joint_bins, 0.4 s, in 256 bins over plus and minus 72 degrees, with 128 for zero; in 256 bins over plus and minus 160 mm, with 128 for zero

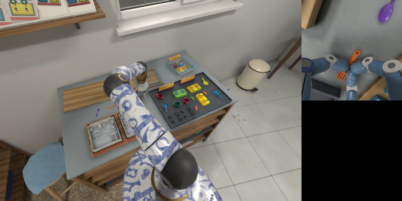R joints -17 74 -53 76 63 61 -45, 608 -111 1, 0 2 -100, 100 -2 0, 4, tips 0 -15 133, 6 4 133, -7 4 132. Torso joints 515. Base. Camera 7 118 782, 55 -27 -79, -44 -90 0

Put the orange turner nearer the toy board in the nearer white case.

128 126 127 129 126 130 128 0 128 128 128 128 128 128 128 128 128 128 128 128 128
